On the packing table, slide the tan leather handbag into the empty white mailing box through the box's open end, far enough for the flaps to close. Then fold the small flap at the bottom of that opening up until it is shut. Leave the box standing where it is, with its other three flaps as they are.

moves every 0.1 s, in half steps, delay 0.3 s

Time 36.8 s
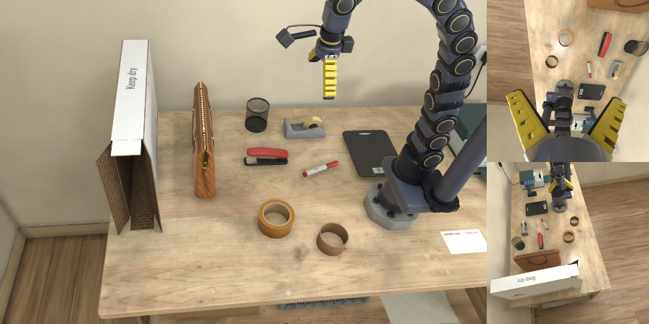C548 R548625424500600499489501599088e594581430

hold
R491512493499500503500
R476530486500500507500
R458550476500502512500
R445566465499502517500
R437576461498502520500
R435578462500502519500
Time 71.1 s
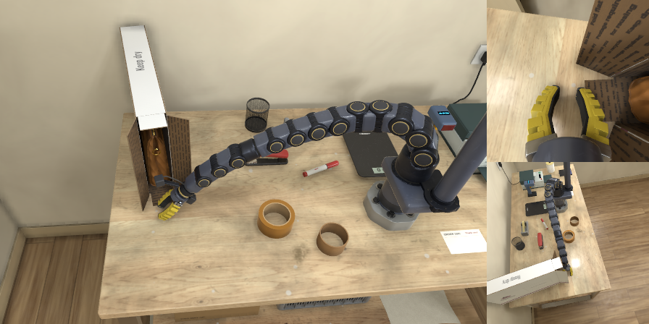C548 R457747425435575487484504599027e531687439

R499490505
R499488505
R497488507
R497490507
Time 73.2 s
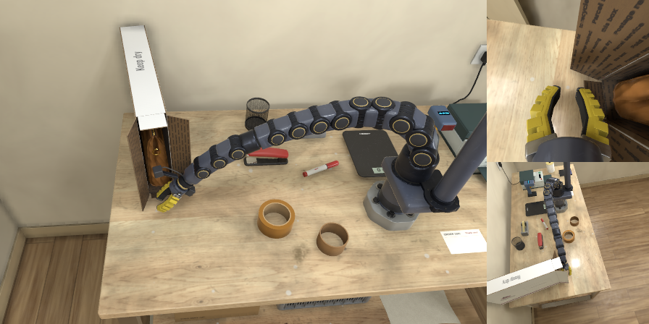C548 R456740427435575487484504599026e532681441

R502504480501500502505
R500506481
R499508487500500500505
R500508488
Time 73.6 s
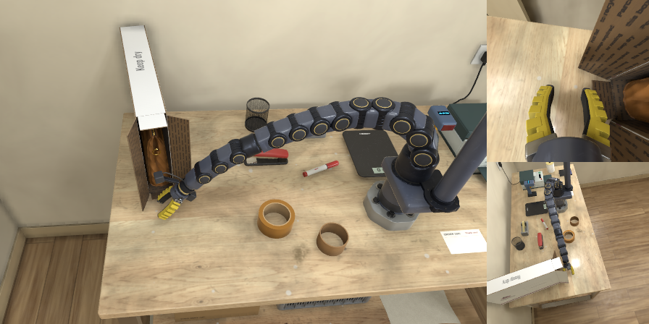C548 R457741423435575486483504599046e532681439

R500508488500500500505
R497506488
R498506489500500500505
R500506488
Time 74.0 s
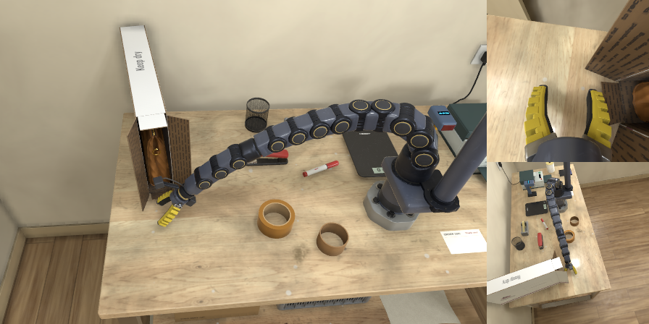C548 R457743420434574487484503599054e531682435

R498508489500500500506
R498508489
R498508489499500503506
R498508489
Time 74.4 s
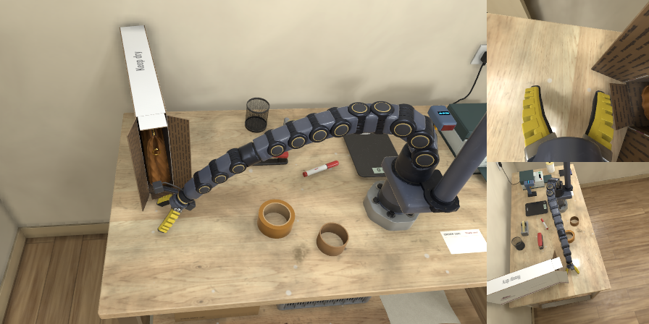C548 R457744417434574486483503599072e531683433

R498508489500500500506
R499506487
R498506489
R497506502
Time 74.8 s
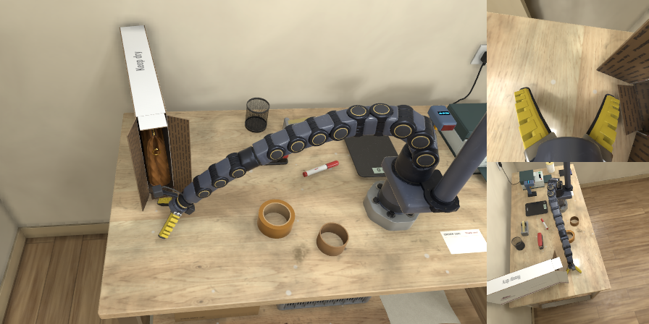C548 R456746415434574486484503599084e531685431

R495504512
R493498520499500503500
R491492520500502504500
R489490521500504504500
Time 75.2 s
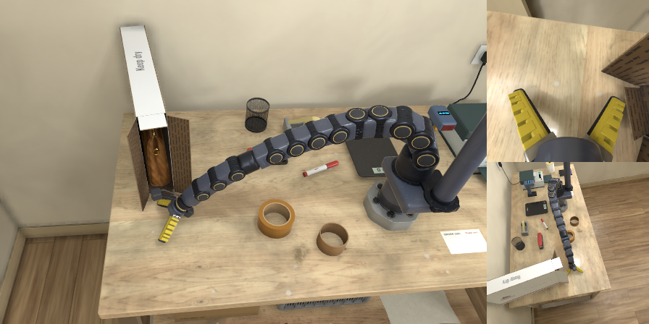C548 R455747414434574486484503599086e530687430

R492490521499504505503
R493492523498504504500
R491496524497504502500
R492498526
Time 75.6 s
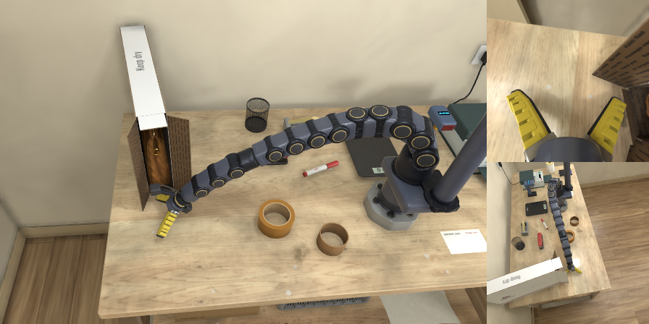C548 R454746417432572487485503599088e530687432

R492494518
R494494517
R495496512
R496498509501500502500
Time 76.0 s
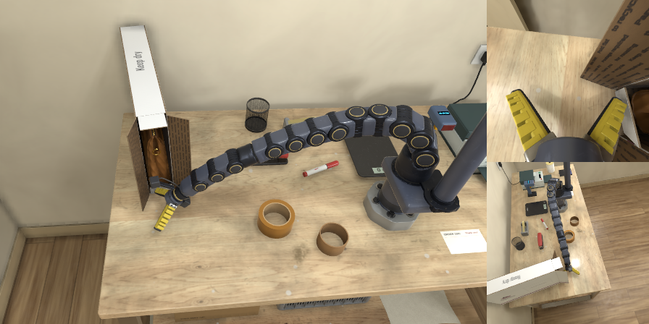C548 R452744422430570488487503599088e530687435

R499500505e496494498
hold
hold
R498498501
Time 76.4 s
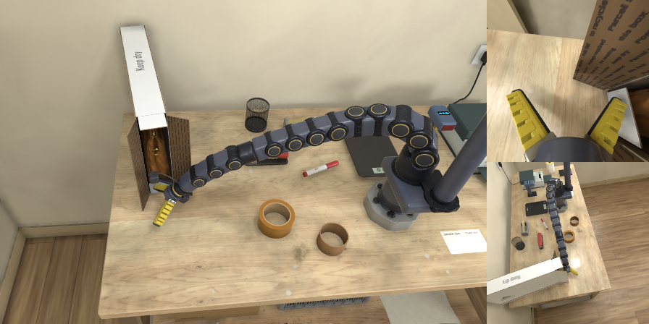C548 R451743424429570488487503599088e530688437

hold
hold
hold
R510492485501500497500
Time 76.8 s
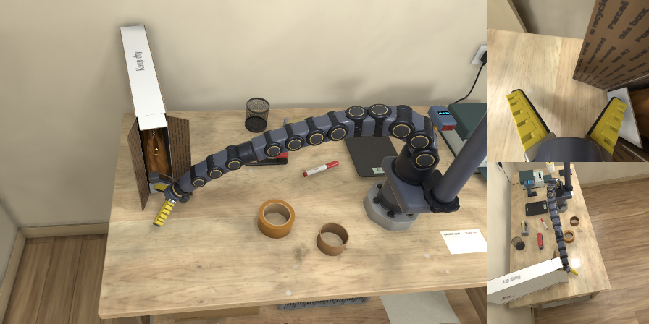C548 R451743424429570488487503599088e530687437

R520482467502500496500
R533472450502500492500
R541460443500504488488
R545446459485514483500
R542432480469524479478
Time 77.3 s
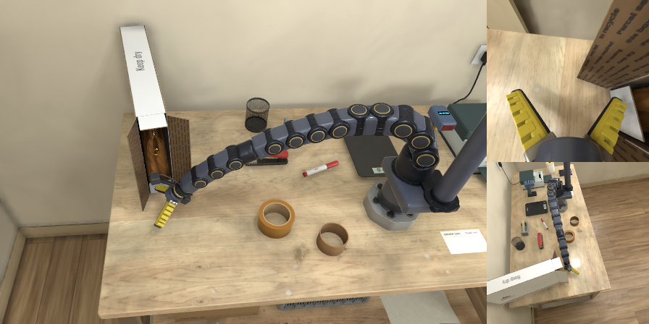C548 R453741421430571489487503599088e530682434

R536426497458532476500
R533424504453534476485
R535426507452534475500
R535426507452532475485
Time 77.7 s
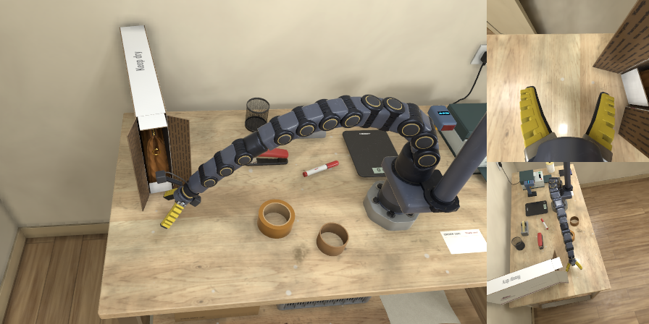C548 R462730413437577487498515599067e533664427

R535428507453532476500
R531426509452534477484
R531416509453536479500
R527406514458538483488
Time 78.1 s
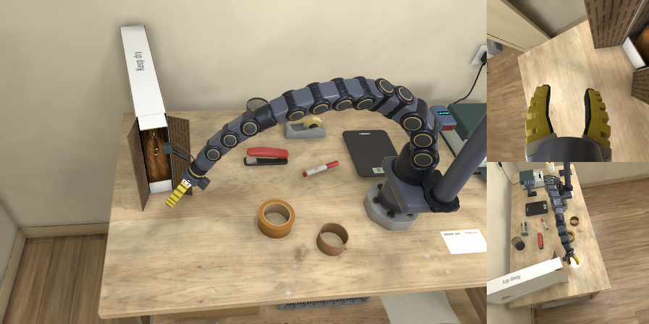C548 R470713413446580475527545585042e538649432

R517394518467538492500
R503384524479538501490
R496382525488536507500
R492382526492534510488
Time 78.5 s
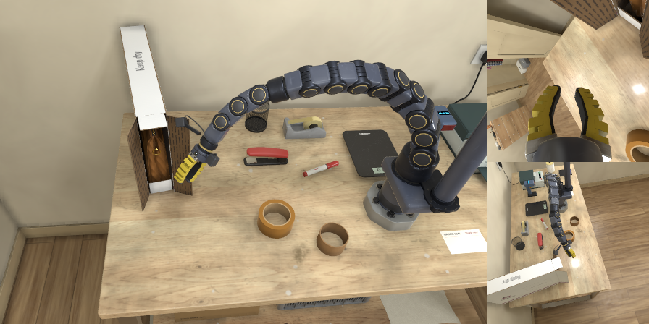C548 R476697415449578463551562560024e545634435

R488386535493536511500
R483398550495538512500
R468432572496538514500
R457472595498536515500
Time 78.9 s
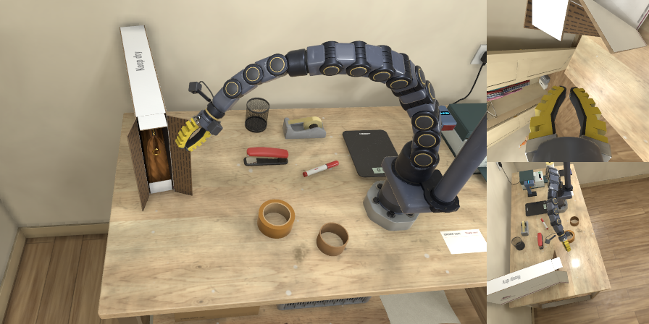C548 R477672420438571468563570534007e554618434

R451498606499532517500
R449506607500530516500
R449514607499530514500
R449512607499530514500
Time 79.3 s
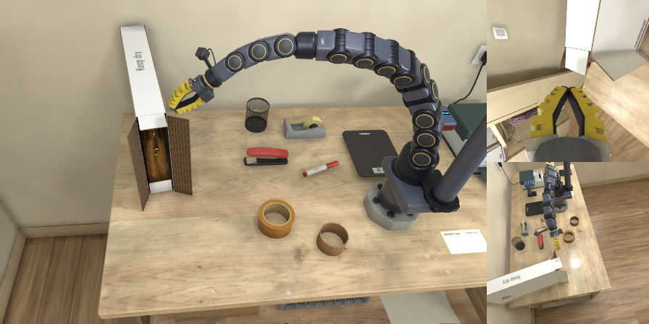C548 R471655434425564485563577514000e556614438

R448512608500530516500
R449512602500528516500
R456524587498522513500
R463534571499514510500
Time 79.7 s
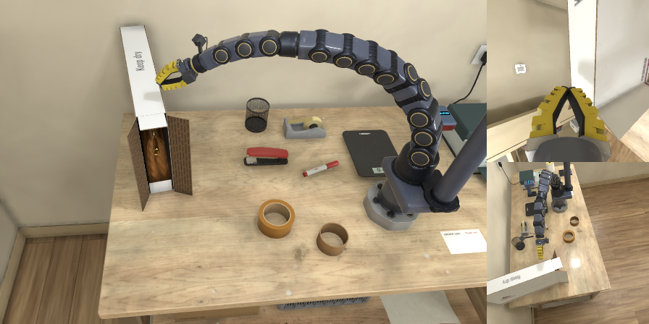C548 R459656460416554506554584498000e548622450

R472536551501506506500
R480530537503502505500
R485524523
R490518515499500503500
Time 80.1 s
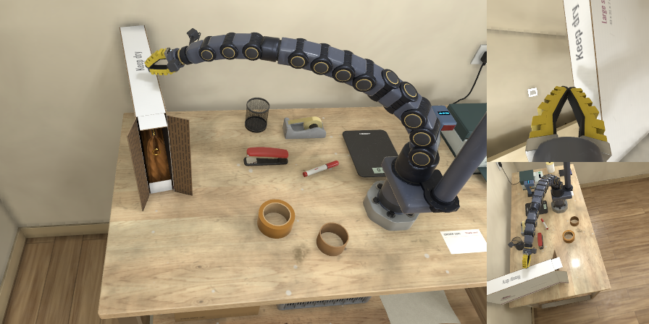C548 R449660480414546520545589489000e540635460

R494510510
hold
hold
hold
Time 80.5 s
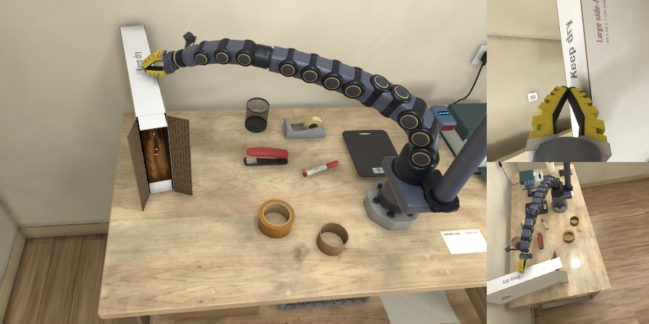C548 R446666486413544521543590490000e537644465

hold
R500502500
R500506500
R500506500
R500506500
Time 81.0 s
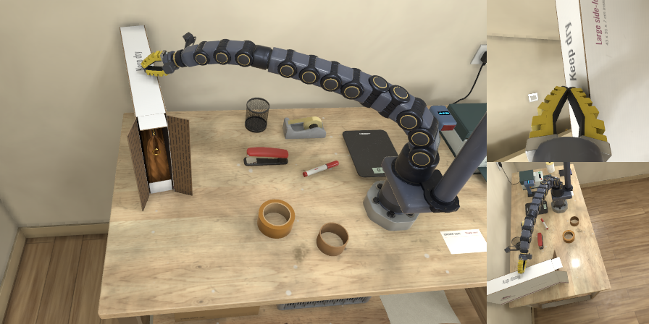C548 R446666486413544521542590490000e537645465

R500508500
R500510500
R500500500
hold
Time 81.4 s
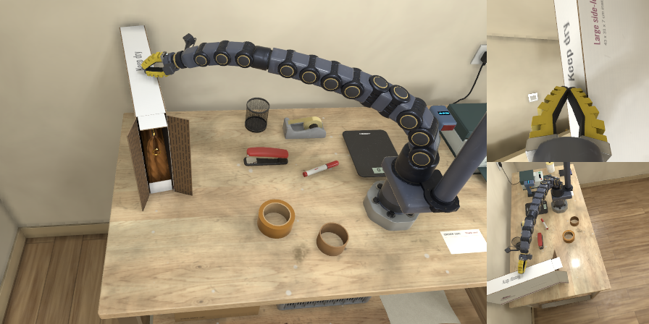C548 R446667486412543521542590490000e537645465

hold
hold
hold
hold
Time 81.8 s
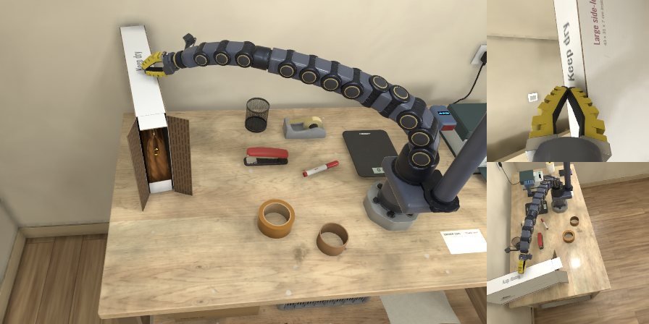C548 R446667486412544521542590490000e537645465

hold
R499504498
R499508498
R499512498
R500514496
R504514486500498496500
R508514474
R509514460499498494500
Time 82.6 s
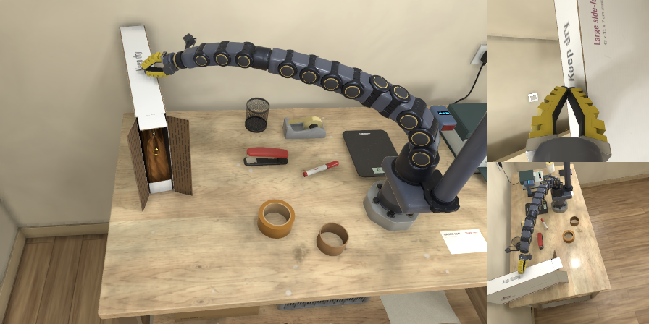C548 R446667486412543521542590490000e537645465

R511514452498498492500
R512514446497496490500
R513516451497496490500
R513516451497496490500
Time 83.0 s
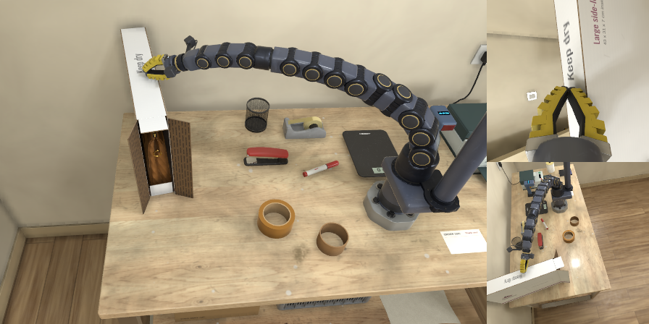C548 R447667483413544521543590491000e538641462

R513516451498496489500
R512516453
R509516460498496492500
R509516472
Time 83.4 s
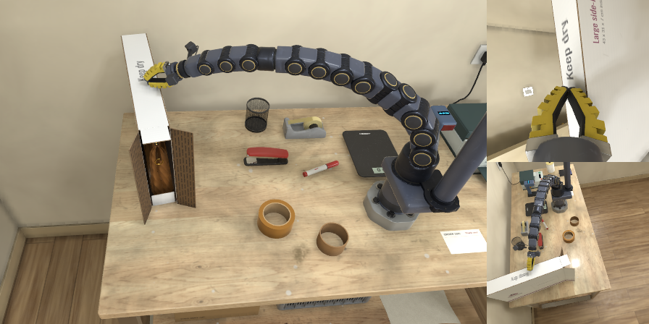C548 R450667474414548519547588490000e539636456

R506516478499498494500
R502516485
hold
hold
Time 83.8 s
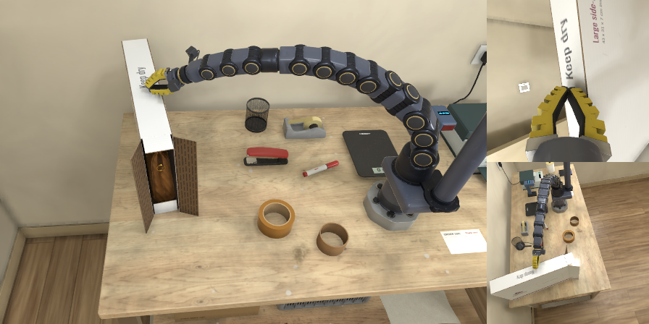C548 R451667467415551517550586491000e541632451

R509494492
R517472490499496494500
R528464481499486491500
R536472467502476487500
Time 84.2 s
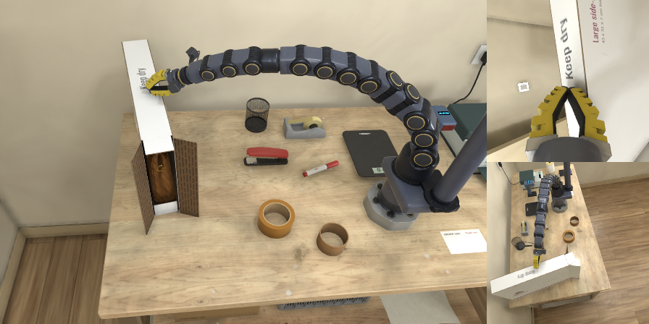C548 R452667466416551517550586491000e541632450

R537488457504472484500
R538498454503470482500
R535504454503468482500
R535504454504468484500
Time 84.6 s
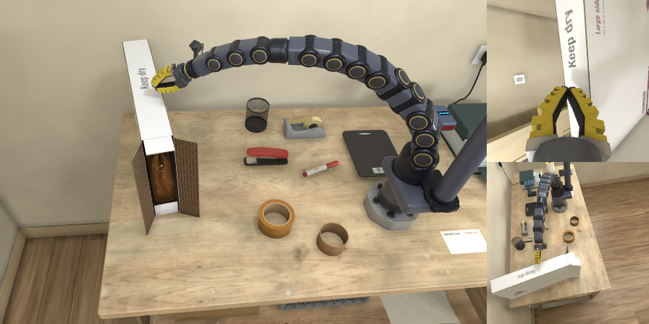C548 R457662461418557509557582497000e545624449

R535504454504468484500
R537504453503468482500
R537504453503470482500
R535504454503470482500
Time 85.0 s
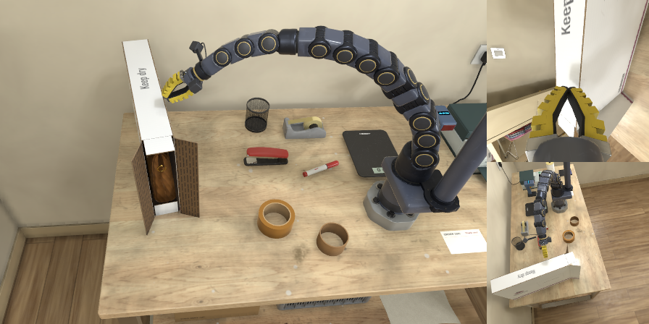C548 R466662451426566492565575513000e549618448

R535504454503468482500
R537508453501468483500
R535518454502472485500
R528528458504476486500
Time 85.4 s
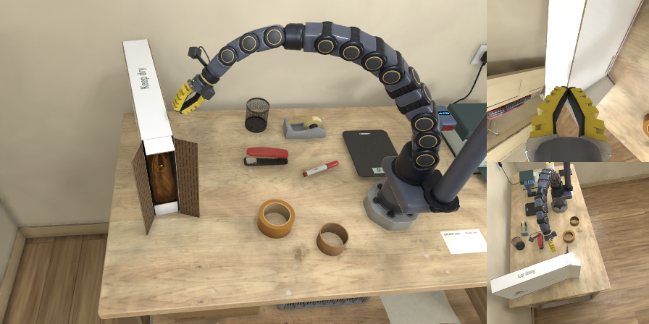C548 R474662440438575477569565531000e551615446

R519544470502484492500
R509554483501494497500
R504554486
R501546483
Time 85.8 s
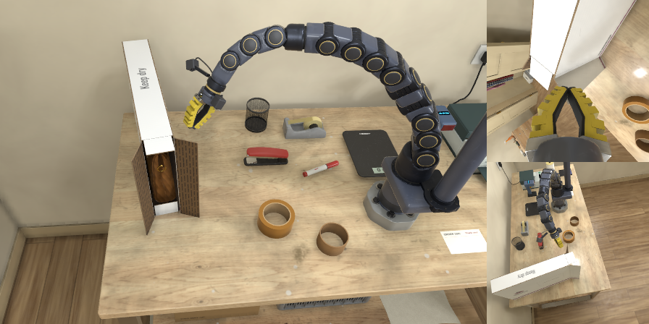C548 R481666430454582467568557547000e551614444

R499528479500500500500
R498510473
R496502470
R496500470
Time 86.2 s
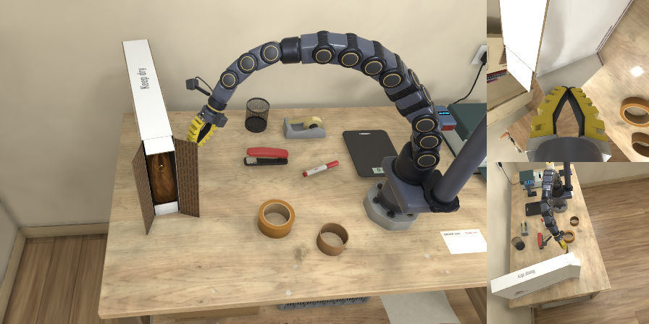C548 R482677426455583466567556549000e549618442

R496500474
R494500478
R494498482
R496498489
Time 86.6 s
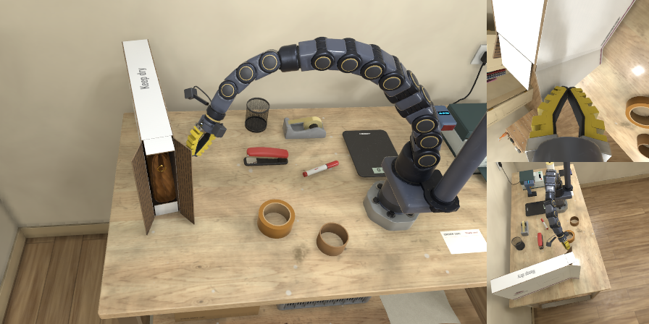C548 R482678420456583466567556549000e549619437

R497498495
hold
hold
R510504513
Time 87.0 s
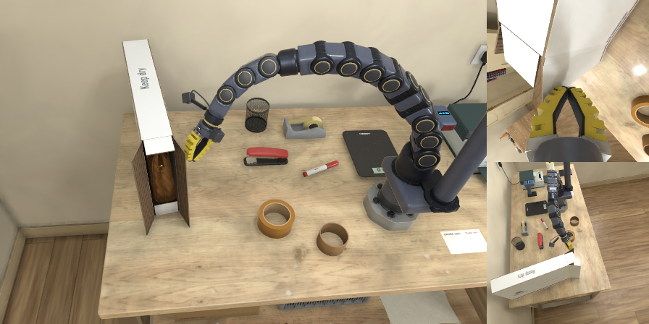C548 R481678417456583466567556549000e548620435

R521514527500502500500
R516540539500510500500
R506566545502516499500
R497580546502520499500
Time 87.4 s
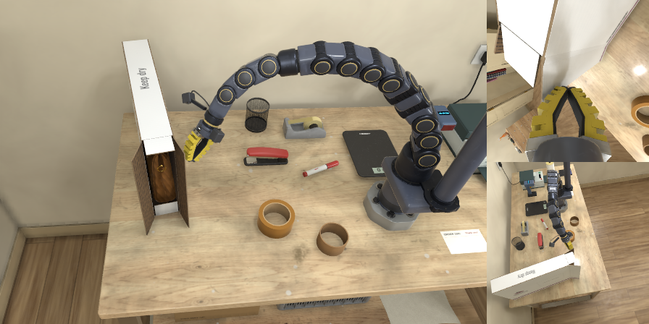C548 R481679417456583466567556549000e548620435

R493584544502522499500
R489580541502524499500
R490580538502522499500
R489582532502518499500
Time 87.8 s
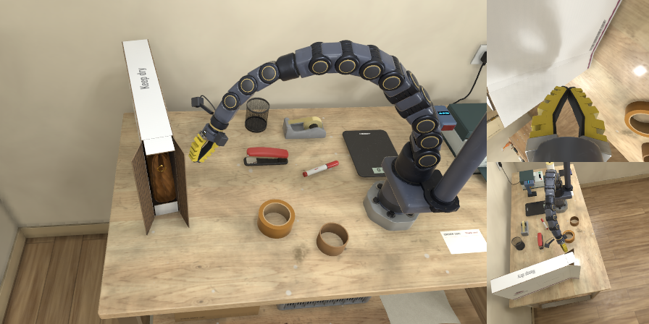C548 R483689425453583470571556544000e548624440

R485578523500514500500
R484572512500508500500
R481570507501504502500
R479566503501502502500
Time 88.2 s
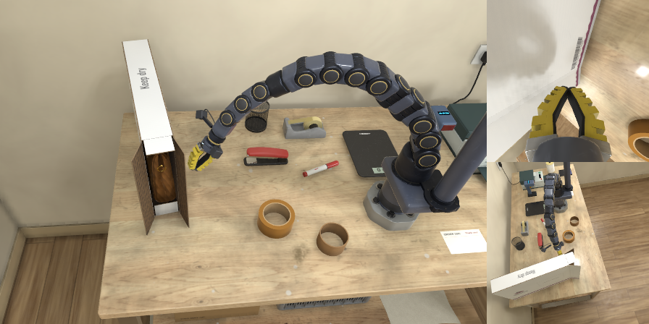C548 R480709435449584480578554531000e542636443

R480564498
R477538493499502503500
R475514489499504505500
R472500489498504508500
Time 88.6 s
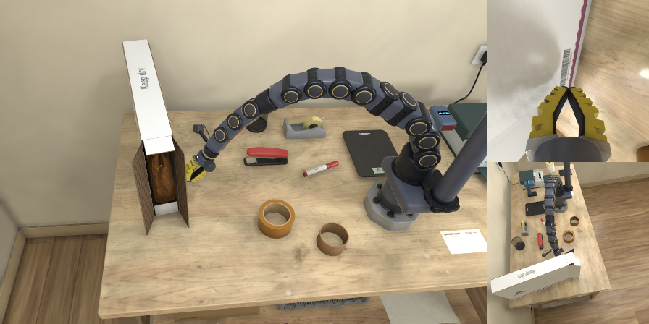C548 R476723437448584482579555527000e537649444

R475502489497504507500
R475502489497504507500
R472500489500504507500
R471500487500504507500
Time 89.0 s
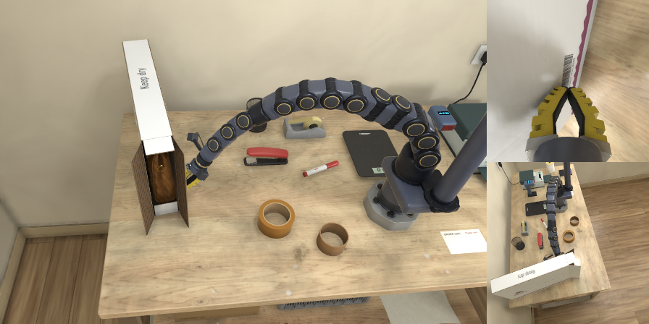C548 R471730435446582483578557526000e534656442

R471500487498506508500
R472500489497506507500
R472500489497504507500
R476500491500502507500
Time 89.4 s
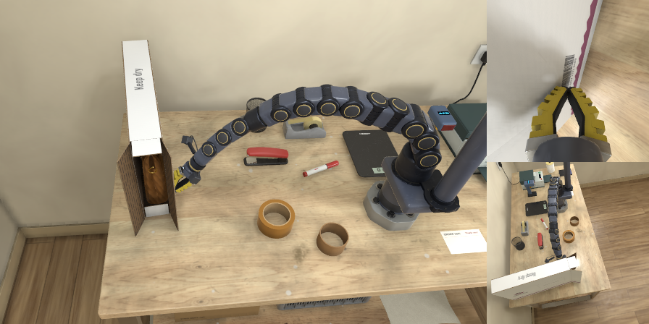C548 R466730433442579484576561522000e532660440

R482502492499504505500
R485502495
R488500495499502503500
hold
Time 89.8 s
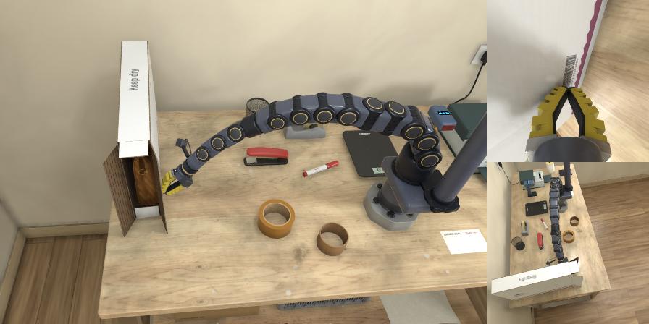C548 R460730430437576484574565518000e530664438

hold
hold
R519490500500500500510
R541476503500500500528
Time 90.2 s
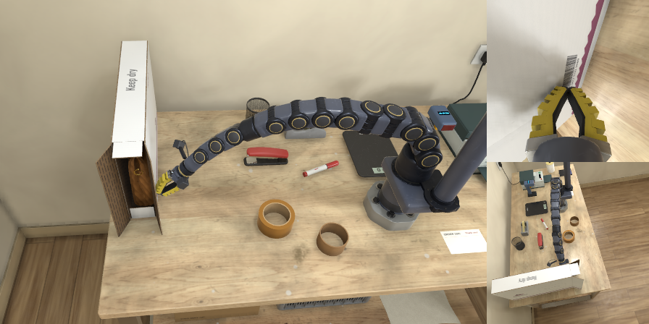C548 R457730429435574485573567517000e530666436

R559454514501504495500
R569442518503508489531
R566428514502510487500
R563424509501512486531
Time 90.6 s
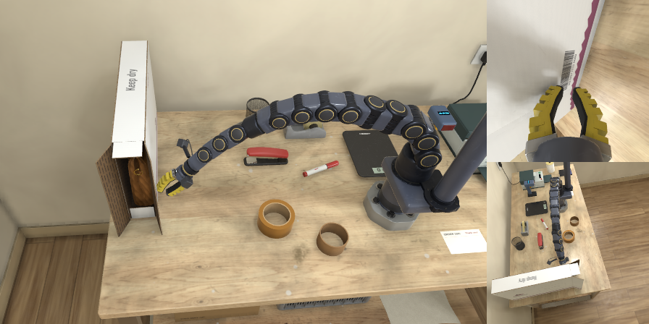C548 R461728429434574485572567517027e532661437

R556432509502512485500
R547444509502512485514
R537458508502510487500
R524468505500506493500
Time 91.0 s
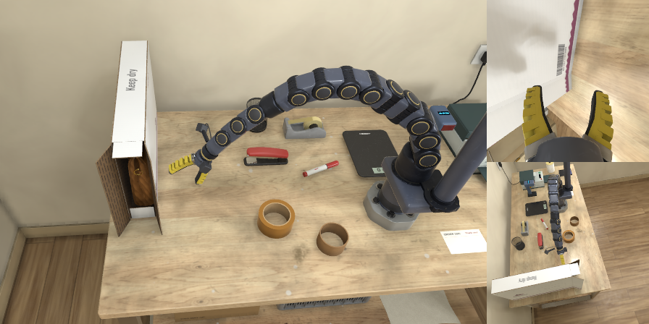C548 R475713432440580490579561512074e541641436

R513484502
hold
hold
hold
